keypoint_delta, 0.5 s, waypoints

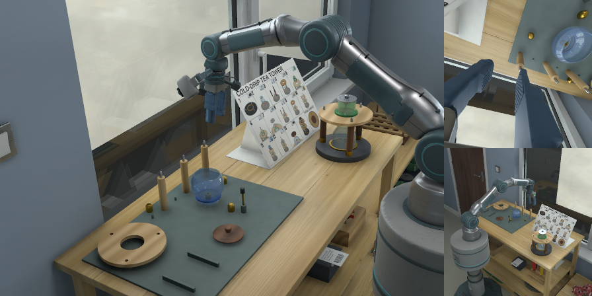R -65 722 1598, -12 99 5, -50 -2 -87, 42. Base. Camera 946, -2 46 89, 100 4 0

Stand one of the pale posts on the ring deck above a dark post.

R463546484496498506501501503
